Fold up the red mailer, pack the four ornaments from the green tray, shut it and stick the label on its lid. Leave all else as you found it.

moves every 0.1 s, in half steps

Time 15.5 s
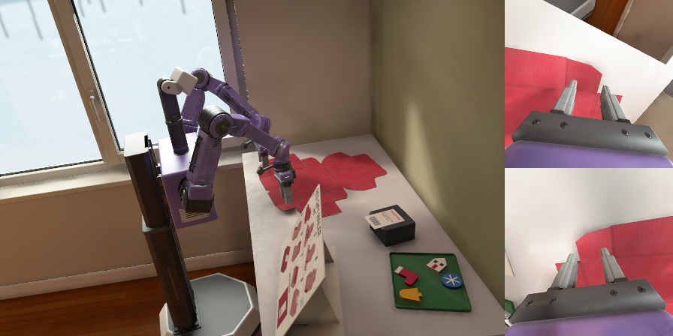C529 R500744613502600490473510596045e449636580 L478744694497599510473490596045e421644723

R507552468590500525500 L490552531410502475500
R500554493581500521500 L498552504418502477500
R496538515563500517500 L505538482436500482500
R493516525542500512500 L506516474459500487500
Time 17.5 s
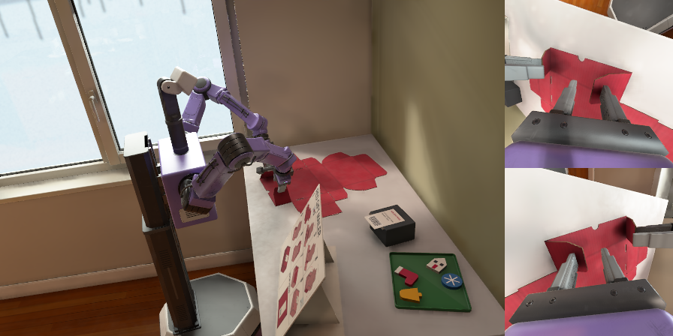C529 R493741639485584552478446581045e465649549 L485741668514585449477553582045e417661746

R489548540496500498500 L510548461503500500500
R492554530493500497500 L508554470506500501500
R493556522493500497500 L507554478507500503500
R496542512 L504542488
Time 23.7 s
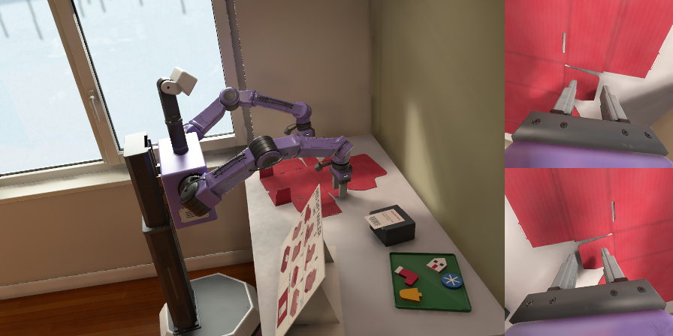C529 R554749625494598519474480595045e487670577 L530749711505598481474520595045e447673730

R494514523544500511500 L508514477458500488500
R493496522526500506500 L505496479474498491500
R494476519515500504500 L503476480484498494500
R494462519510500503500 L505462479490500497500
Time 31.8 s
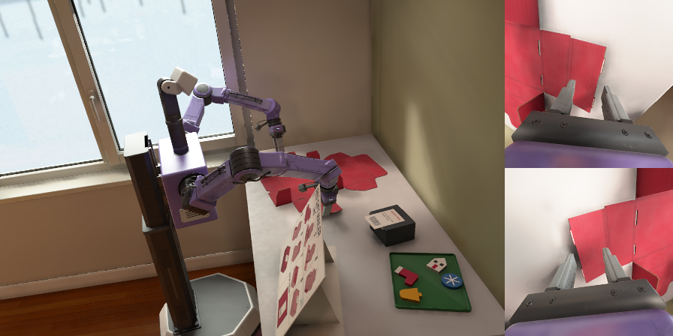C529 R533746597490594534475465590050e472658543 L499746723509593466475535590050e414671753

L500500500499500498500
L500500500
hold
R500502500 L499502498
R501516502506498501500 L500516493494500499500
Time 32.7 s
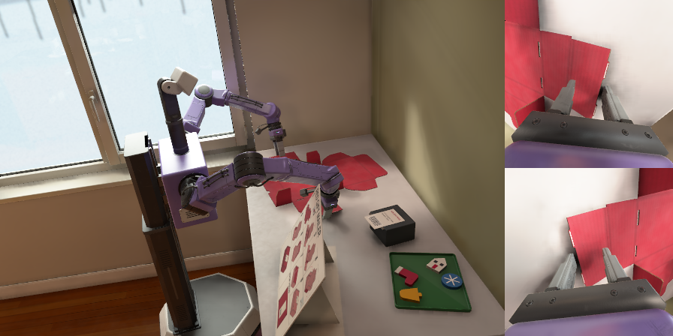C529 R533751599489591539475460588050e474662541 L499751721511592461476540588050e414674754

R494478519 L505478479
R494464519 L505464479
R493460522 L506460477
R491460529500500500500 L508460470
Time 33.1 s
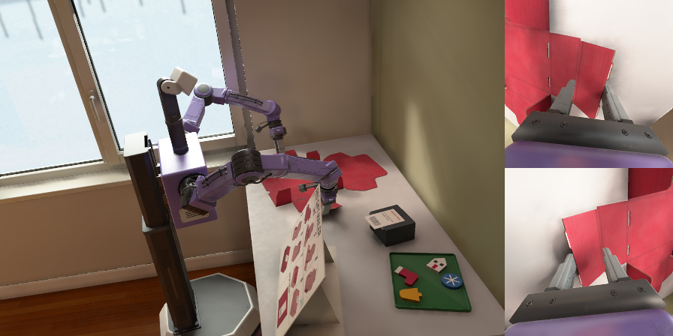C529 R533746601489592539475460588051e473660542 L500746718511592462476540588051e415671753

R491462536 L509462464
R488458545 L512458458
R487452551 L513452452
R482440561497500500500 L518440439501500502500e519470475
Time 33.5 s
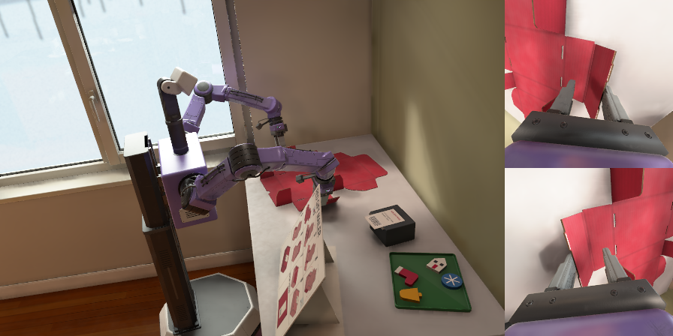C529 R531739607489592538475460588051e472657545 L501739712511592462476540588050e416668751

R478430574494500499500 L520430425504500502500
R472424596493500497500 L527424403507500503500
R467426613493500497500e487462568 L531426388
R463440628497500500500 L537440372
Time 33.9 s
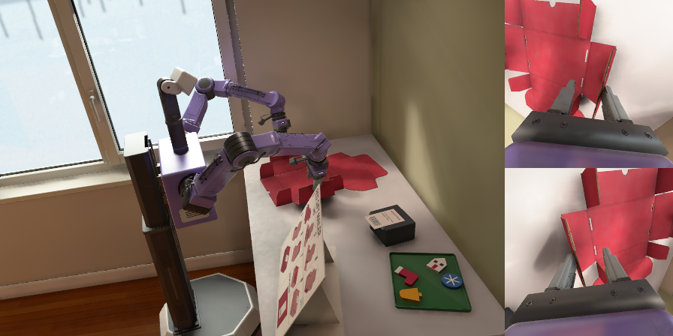C529 R527728621490593535475464590050e469650553 L505728699510593465475536590050e421661744

R462460637501500502500 L538460363497500500500
R460488638507500503500 L539486360493500497500
R463508631510500503500 L537506369490500497500e560496446
R471514598510500503500 L526514401490500497500
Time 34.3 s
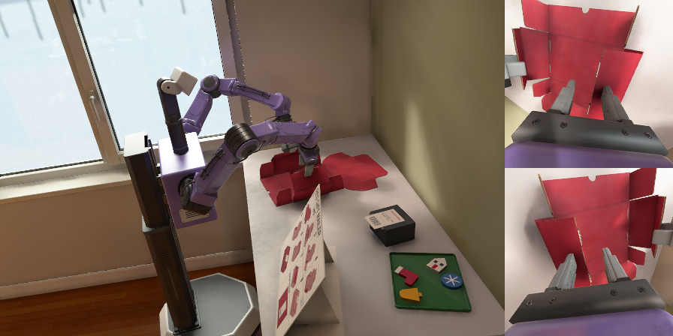C529 R521726641490592537475462589050e470648564 L511725678510592463475538589050e430656733

R485508552506500501500 L513508449494500499500
R507488475497500500500 L491490526503500500500
R528472404488500496500 L472474596512500504500
R544478347477500492500 L458478652523500506500
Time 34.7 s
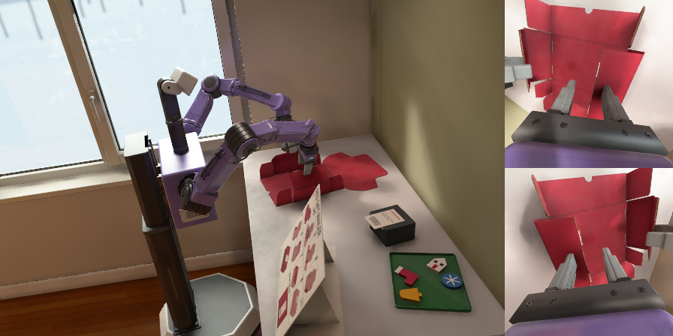C529 R522724638490593535475463590050e469648566 L510724681510593464475537589050e430656732

R550490324470500492500 L450490676530500508500e433494544
R544486337467500491500 L456484663533500509500e444492532
R536466370468500493494 L464466630531500510494e458486513
R519434426470500492500 L480434575530500508500e477470482
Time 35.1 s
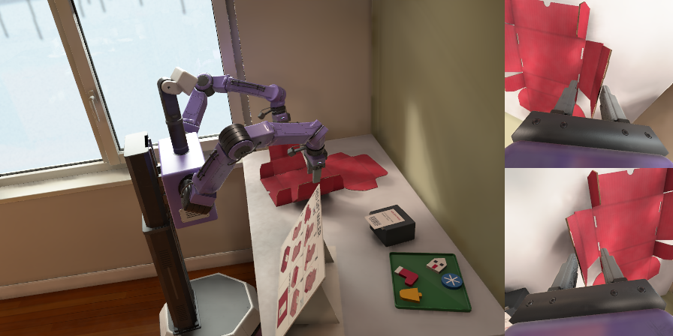C529 R529721615494598520474479594044e465646559 L504721704506598479474522594044e421655738

R506416481475500493486 L483418521529500509486
R495434555488500496500 L458444468525500504500
R492468618506500501488 L423486429521500502486
R489506662519500506500 L389526404517500500500e441464485
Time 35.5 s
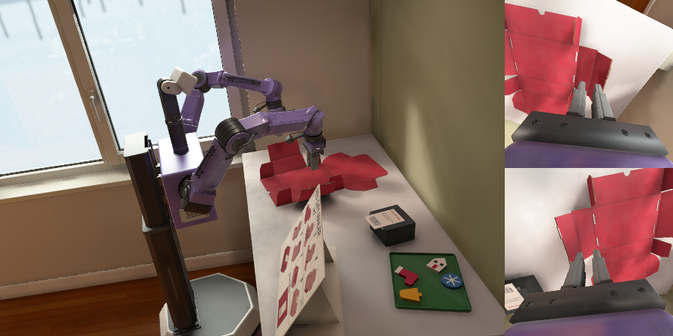C529 R529712622496599515473484595018e463643565 L497713700504600492473509596016e418648732

R487532683530500508493 L372546394514500500491e446488511
R486552686534500510500 L364556390513500498500e464512532
R487570683539498510497 L365564394512500499495e484526540
R486584678540496511500 L378586412510500498500e501526533
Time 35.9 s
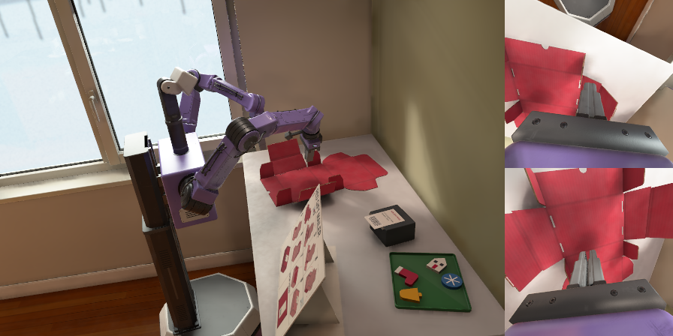C529 R527719650491595531474468591006e470648576 L478722684505600499473502596000e411647734

R485594674542494512500 L397610433e515522519
R481604665542484515500 L427626458e533520509
R477614655543474516494 L458628478
R473622646544464518500 L480596489
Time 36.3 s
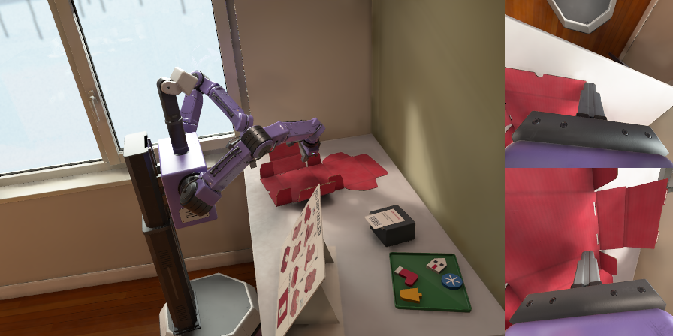C529 R524734674480586548470448580000e480662586 L467740678505600502473500596000e414650736

R472622634543460516500
R477594597534468513500
R486556556 L497506500
R493524525511492502500
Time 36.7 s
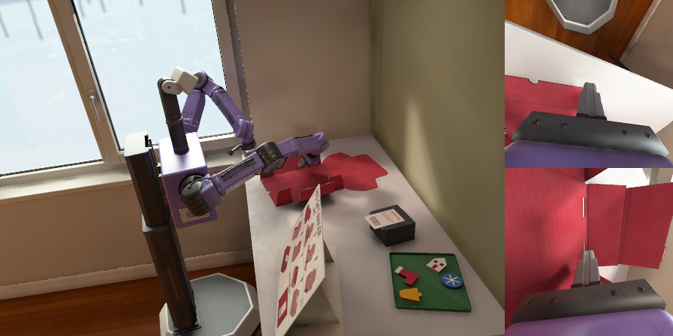C529 R520748689466575556462434565000e488682595 L466745678505600501473500596000e418651736

hold
hold
hold
R503516498 L508504501
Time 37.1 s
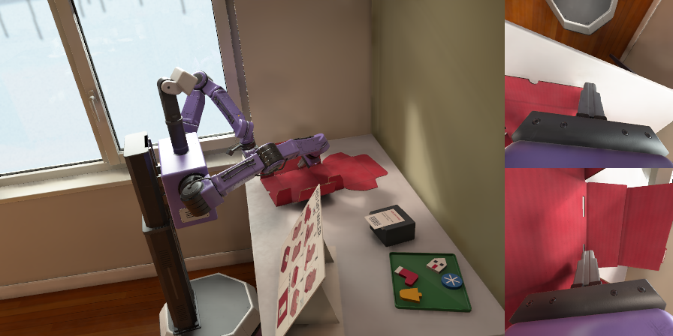C529 R520749690466574557462433564000e488684596 L466745678505600501473500596000e418651736

R505530497500502500500 L515508504
R505538497 L522508507
R504536499 L525506507
L522496507
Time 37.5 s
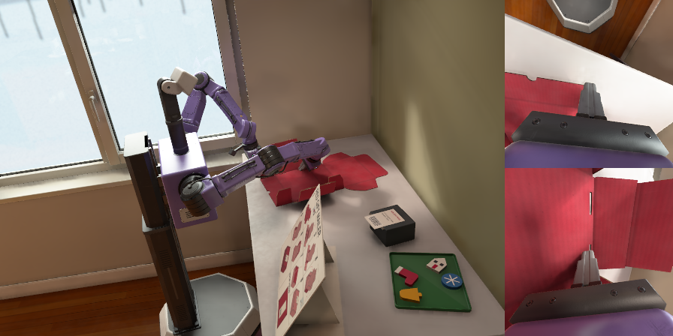C529 R521753689466574558462433564000e488686596 L469746678505600501473500596000e419652736

R500516500 L522486507
L527474508
L536464509e498502501
L548458513e503502500
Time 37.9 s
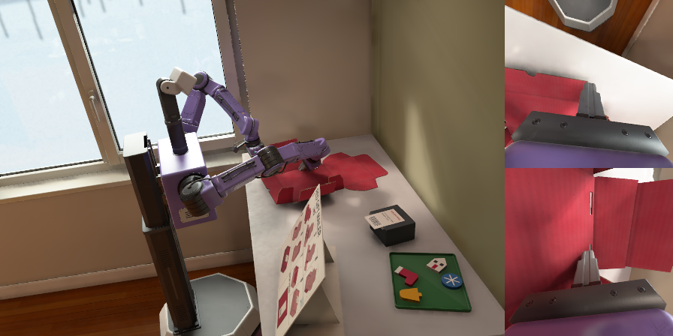C529 R521753689466574558462433563000e489687596 L472742679505600501473500596000e419652736

L560456516e509504499
L573460520e517504493
L582468523e525506490
L586480525e534510489
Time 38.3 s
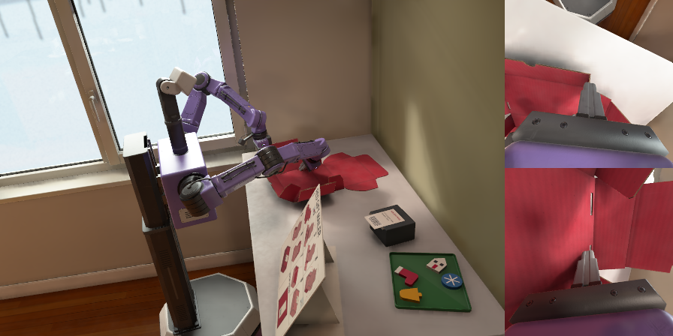C529 R521753689467574559462433564000e489687596 L482735682505600501473500596000e421652735

L587492527e540514487
L583506525e544516486
R496510501 L578514524e544520486
R496484501 L568520521e541520489
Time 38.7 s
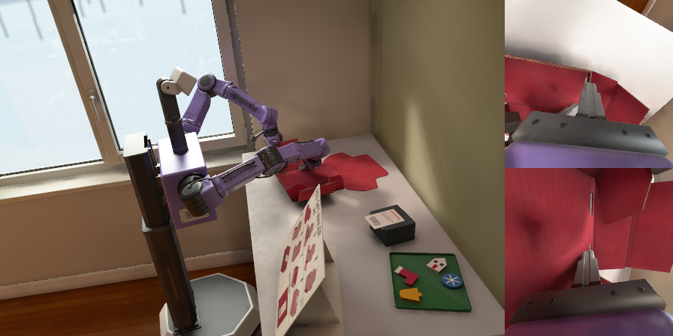C529 R521753689467574559463433564000e489687596 L493735685505600501473500596000e427654733

R497456492496494498510 L556524517
R499430454485470486508 L541522513
R503412407475444471513 L525518507
R507408368463420458500
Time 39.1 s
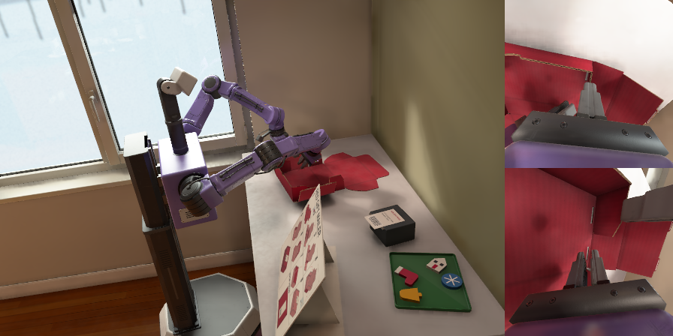C529 R521744682465580548448441561013e487681595 L499737687505600501473500596000e431657732

R506412349457408452506 L507514503
R486422351460400447500e464402459
R458434363467394445507e452388436
R421448380477386443500e441378412
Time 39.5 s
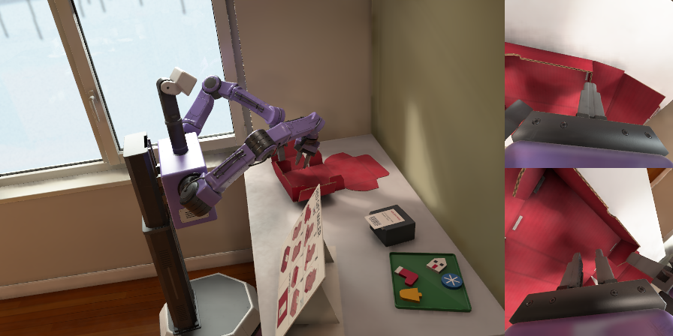C529 R518732661474595515411470534026e483667589 L500737687505600501473500596000e432657732

R394462398484382443504e431382402
R389494419489392449500e437410407
R403524438493410459500e453440426
R435534463496440473500
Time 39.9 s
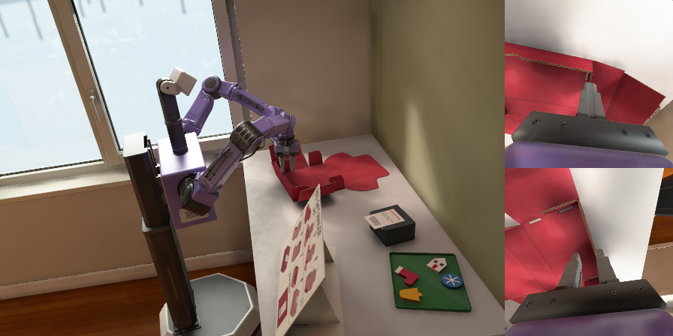C529 R502731648496600501402497483030e474652576 L500737687505600501473500596000e432657732

R466526480
hold
hold
hold
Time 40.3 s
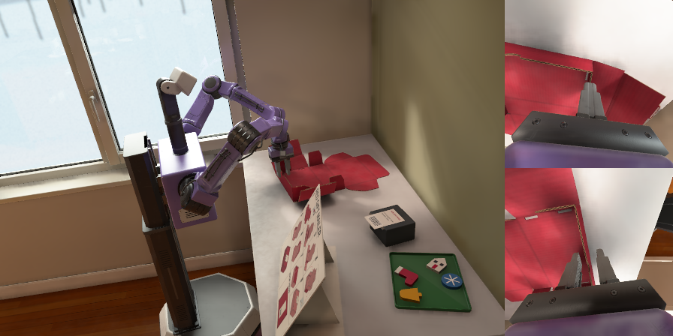C529 R499733647500600501404500473030e472650572 L500737687505600501473500596000e432657732

hold
hold
hold
R504502502
R506504501
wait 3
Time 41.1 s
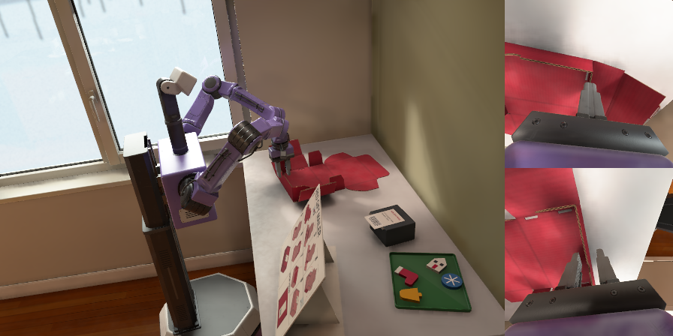C529 R500733647500600500404500473030e472650573 L500737687505600501473500596000e432657732

hold
R506528505498502501500
R510558508
R510584508
R508592504500502500500
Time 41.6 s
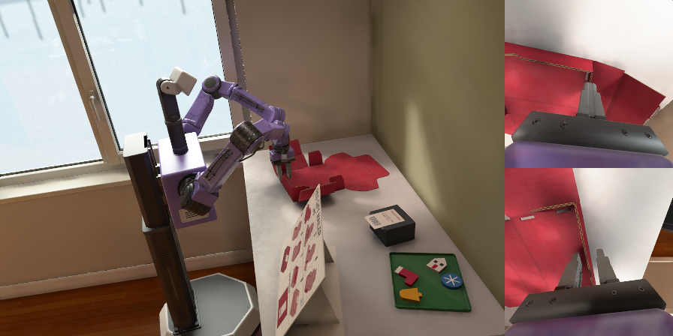C529 R500739647500600500403500474030e474652575 L500737687505600501473500596000e432657732

R506572501
R503544500500502500470
hold
hold
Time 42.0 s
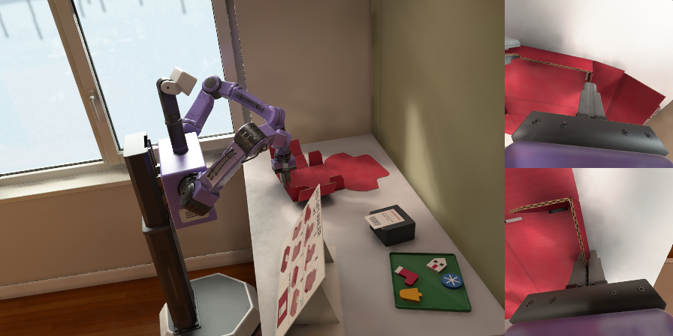C529 R501748647500600500403500475007e476655577 L500737687505600501473500596000e432657732

hold
L502508503
R503504500500500503500 L501488502
R500504500 L504464502501500502510
R481504491 L513444498500502510508
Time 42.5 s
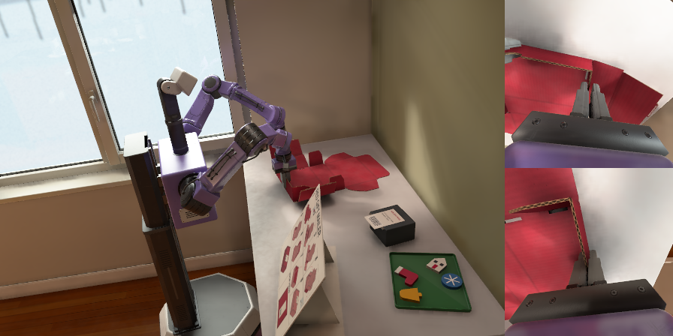C529 R501748647499600500403499475007e476655577 L500735687504600501473500596010e432656732

R457504481500502503500 L524434488495504521505
R427504466500506503500e478474469 L536452482491508533500e558516454
R403504456498508504500e471468462 L548474474489510544508e585536440
R387504447498510504500 L554494472487512551500
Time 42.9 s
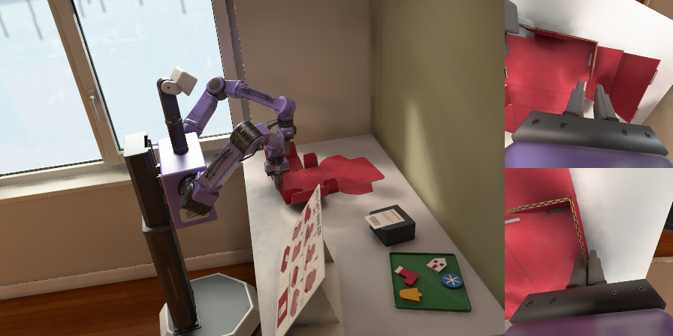C529 R491748643499600500403499478007e473651574 L505728685488599498476499597022e437657726

R382504446500510503500 L558506471486512554509
R383504445500510503500 L559510469485512555500
R387504447500510503500 L554514469485510552505
R402504454 L538530471488510545500
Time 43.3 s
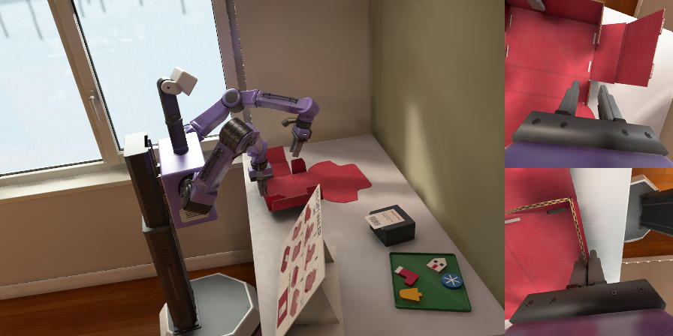C529 R474748635500600500402500482007e466645568 L514729680460591492482501598036e454669711

R419504461498506504500 L519546475489510537500
R446504475 L505544482
hold
hold
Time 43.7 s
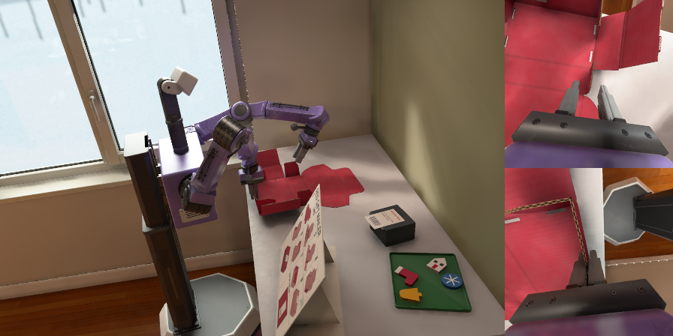C529 R466748632499600500401499484007e461641566 L515735678448585490485503599036e462681701

hold
hold
hold
L494518502498498501497
L485534503496498501494
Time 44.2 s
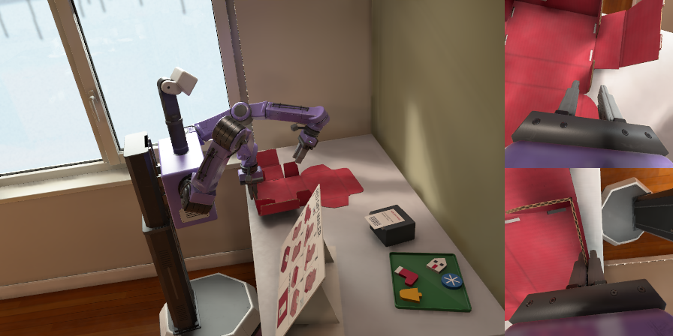C529 R466748632499600499401499484007e460641566 L515735678448585490485503599035e462681701

L474552501
L469558497e489496544
L473546497e492498535
L483528497500500500470
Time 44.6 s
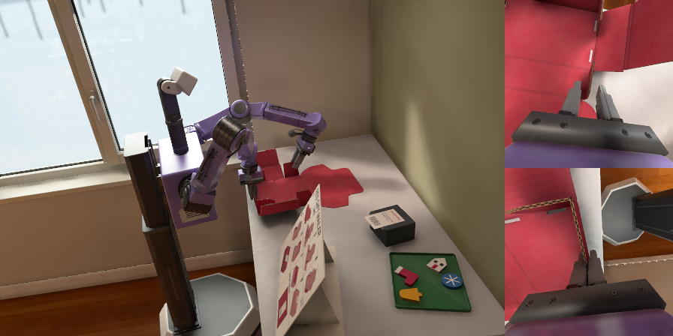C529 R466748631499600499401499484007e460642566 L511743678448584488485504599030e461681707

hold
hold
hold
R502504499 L500504497500500497500
R517504500 L511500495505500489500
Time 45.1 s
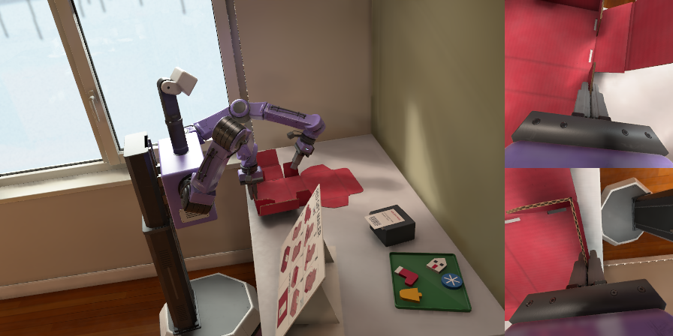C529 R466748631499600499401499484007e461642566 L510744678448585488485504599006e460680708

R540504501500502503500 L523496491511500478500
R562504498 L538490485514500461500
R580504495501504502500e534524486 L552484483514502446500
R595502492501506502500e536528485 L562482481512502433500e466436521
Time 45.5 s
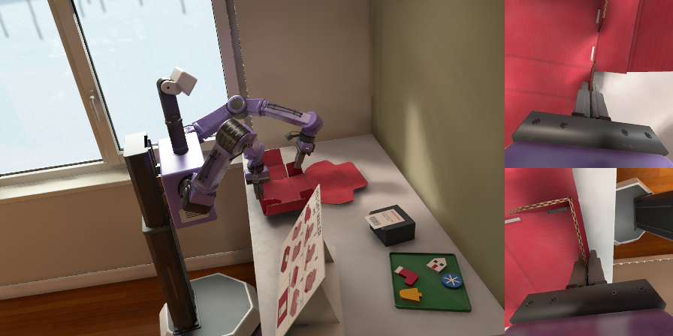C529 R473748631497600500401497484007e464644564 L516742676466594495485500599006e459676708

R605502493500508503500e540532487 L567484477510504424500e459434529
R615502493e539532492 L572486477510504417500e455436529
R621502491497508502500e538534495 L572490474510506413500e454438522
R625502490497508502500 L574498473508506411500e456440511
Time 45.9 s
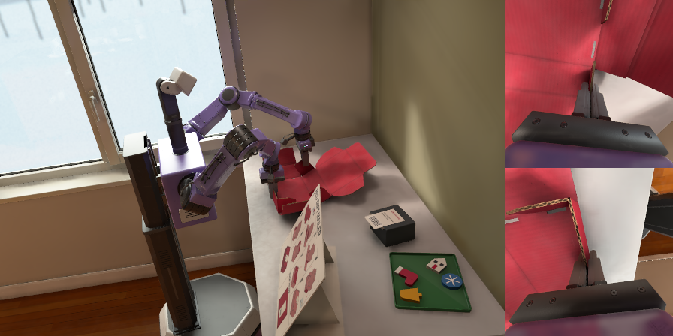C529 R489748630495600500401496485007e470649562 L527739673509600503486499599006e452665711

R627502489497510502500 L574504473508508411500e461444496
R627502489497510502500 L574512473508508411500e468446471
R622504490498510501500 L570520475508508414500e475448440
R606504491498510501500 L559526476507508422500
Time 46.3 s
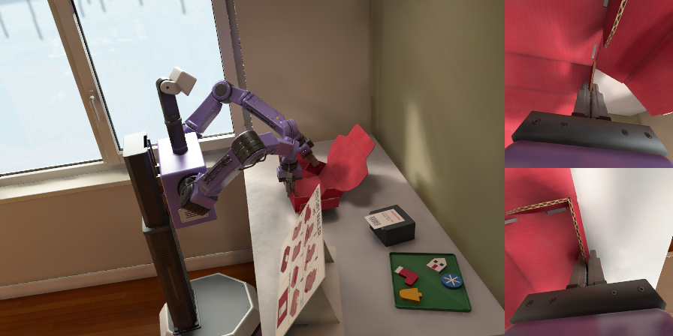C529 R506748628494600500401494487007e475654561 L538738670554584509487499599006e446656708

R587504492 L545530481505508433500
R564504494 L525534487504508443500
L505536494505506448500
R520502498 L493532497503504452500
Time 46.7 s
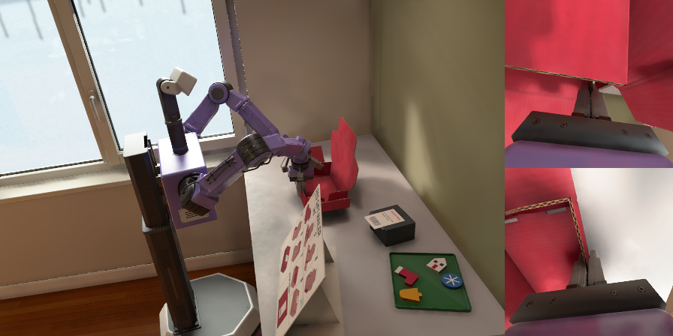C529 R515748627494600500401495490007e478657563 L541742668578562509490498599006e444651693

L489526495501504456500
L494518495499502467500
R502502499498500504521 L498510494499502478500
hold
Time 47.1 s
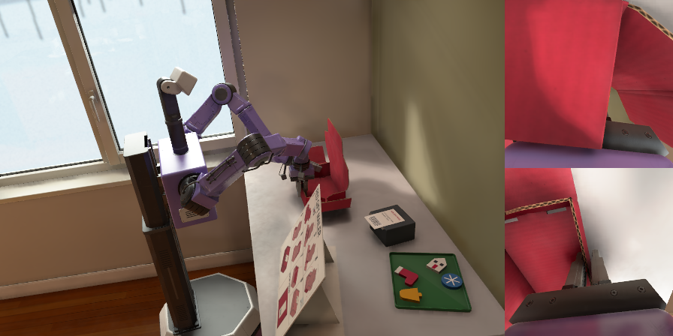C529 R516748627494600500401494490028e479658563 L540743668586550508491500600006e447654696

hold
hold
R501500502500500500500
R501480502499500496500
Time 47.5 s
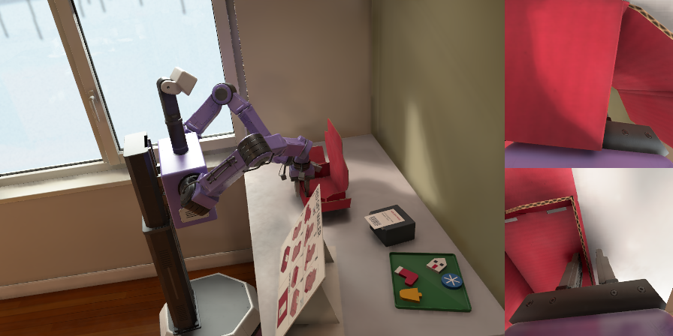C529 R516748627493600499401493490028e479658564 L540743667587550507492500600006e447654696

R501448502501500492500
R500412500500500490500
R502388499
R512382472499528496500e450458471
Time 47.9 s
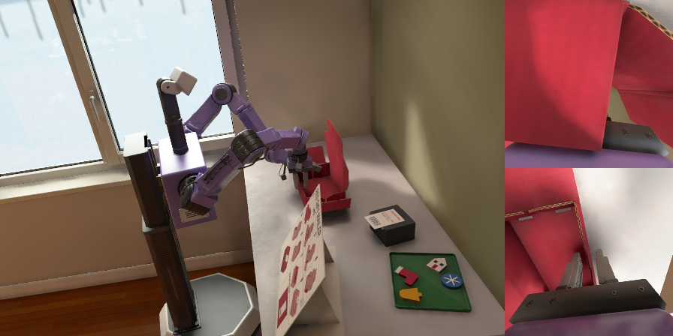C529 R516736627498600500400498490028e475653562 L540743667587549507492500600006e447654696

R527388427499568498500e443456457
R541400384500608500500e432456445
R549410358503632500500e428460443
R557432345507638507500e439474438
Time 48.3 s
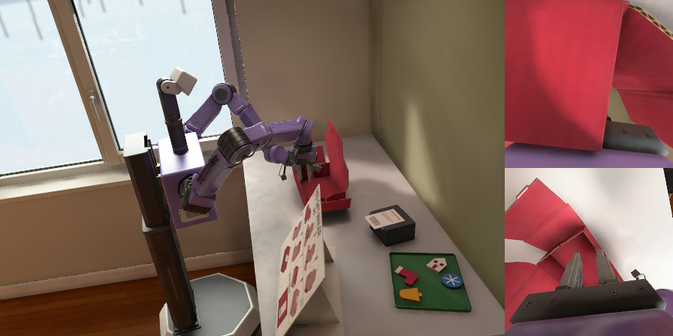C529 R521721612499600501408498540028e465647555 L540743667587549507492500600006e447654696

R565458342516636513503e459496431
R570488339525630519500e478516423
R577508338533624523505e491534418
R572532349539610524500
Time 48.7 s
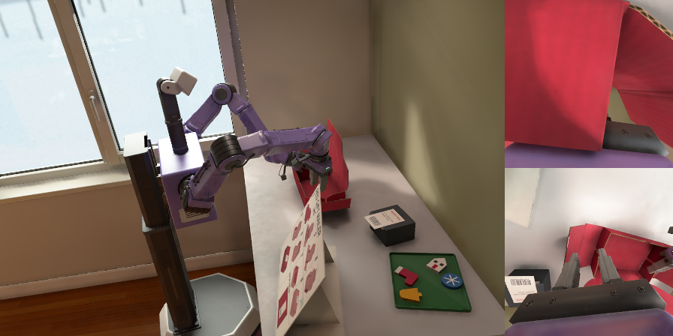C529 R531717588495598517454483587036e460647544 L540743667587549507492500600006e447654697

R565552366542594522508
R550578397544568518500
R532598427544540513500
R516590457535520508500
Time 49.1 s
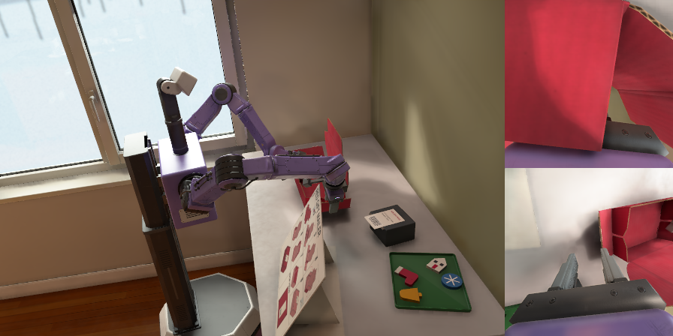C529 R539728572496591541490459591044e462657531 L540743667587549507492500600006e447654697

R507562478
R503532493510502500500
hold
hold
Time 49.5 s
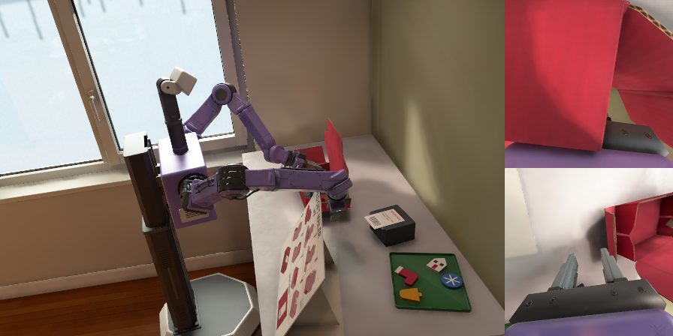C529 R539734570496588547492453588044e463662527 L540743667587549507492500600006e447654696

hold
R503504500
R507496507 L500508500500498497500
R511490516 L501504502499500498500
R511486529 L500504514
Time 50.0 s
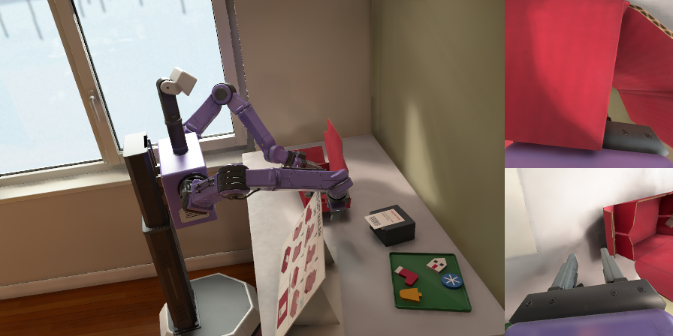C529 R540733571496588547492453588044e463662527 L540743667586550507492500600006e447654696

R505488543 L499504533
R494490568500500500500 L494504565500500497500
R483494595 L489504596e486510598
R470498621500504500500 L481504623500502497500e474522640
